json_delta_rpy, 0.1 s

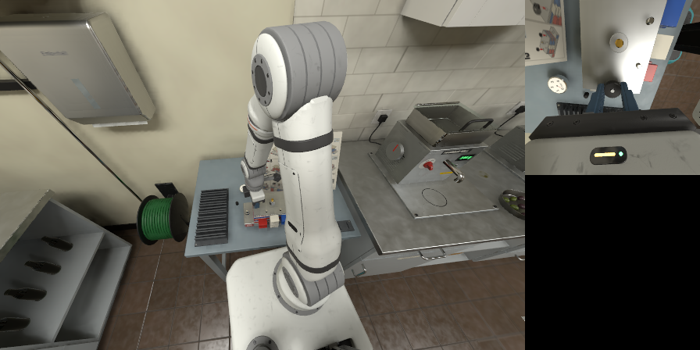R 380 70 972, -1 0 -100, -100 -8 1, 27. Base. Camera -2 132 1620, 62 -15 -77, -23 -97 0

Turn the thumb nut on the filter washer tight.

{"arm": {"position": {"x": -0.4, "y": -0.2, "z": -0.1}, "rotation": {"roll": -0.1, "pitch": -0.1, "yaw": -12.9}, "grip": 0.00}}
